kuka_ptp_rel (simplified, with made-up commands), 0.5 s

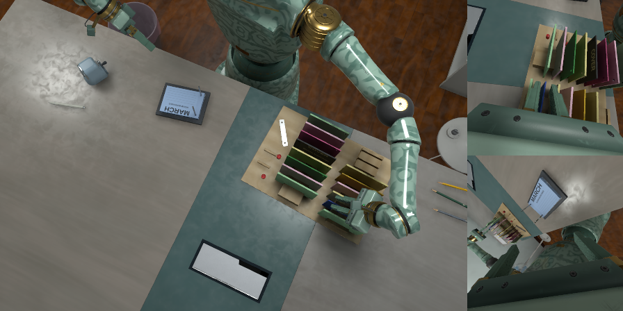R joints 86 65 -48 122 -89 103 -138, 415 -189 986, -12 62 -77, -28 -77 -57, 110. L joints 113 76 -102 49 -95 127 -154, 473 570 888, 5 -62 -79, -100 -10 1, 19. Torso joints 183. Base. Camera 765 429 1991, -20 -17 -96, -59 81 -2

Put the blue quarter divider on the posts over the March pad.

R: PTP_REL {A1 0.07, A2 -0.10, A3 -0.02, A4 0.04, A5 -0.06, A6 0.01, A7 0.15}
L: PTP_REL {A1 -2.41, A2 0.64, A3 0.65, A4 0.54, A5 2.48, A6 -3.47, A7 1.15}
